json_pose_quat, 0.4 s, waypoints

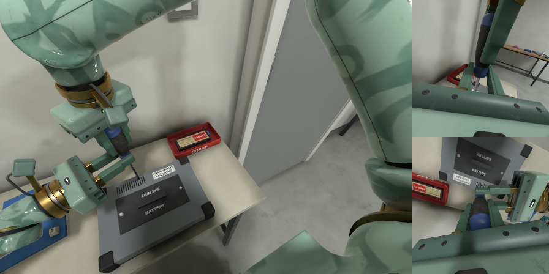R 456 26 236, 6 3 -100, -54 84 -1, 29. L 456 27 197, 34 -94 1, -94 -34 0, 26. Base. Camera 166 -36 504, 61 -31 -73, -45 -89 0
{"right": {"position": [0.456, 0.026, 0.236], "rotation": [0.033, -0.283, 0.958, 0.006], "gripper": 0.029}, "left": {"position": [0.456, 0.027, 0.197], "rotation": [0.409, 0.574, -0.405, 0.582], "gripper": 0.026}, "base": [0.000, 0.000, 0.000]}

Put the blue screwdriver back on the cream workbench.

{"right": {"position": [0.457, 0.026, 0.237], "rotation": [0.038, -0.279, 0.959, 0.006], "gripper": 0.060}, "left": {"position": [0.455, 0.027, 0.197], "rotation": [0.410, 0.573, -0.406, 0.582], "gripper": 0.000}}
